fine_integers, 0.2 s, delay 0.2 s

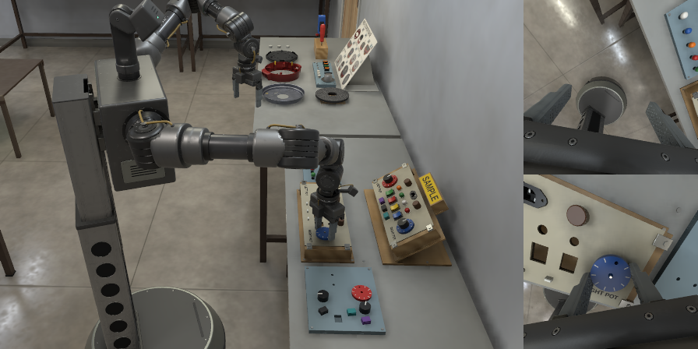R 559 -312 69, 0 0 -100, 27 -96 0, 54. L 481 283 269, 0 0 -100, 47 -88 0, 110. Camera 1 -1415 1069, 25 80 -54, 95 -30 0
55861,-31162,6922,31082,4337,53,5431,48136,28291,26854,-30470,-7608,-24,11000

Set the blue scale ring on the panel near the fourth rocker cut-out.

55810,-31125,6111,31083,4338,60,5212,48132,28296,26852,-30469,-7608,-22,11000
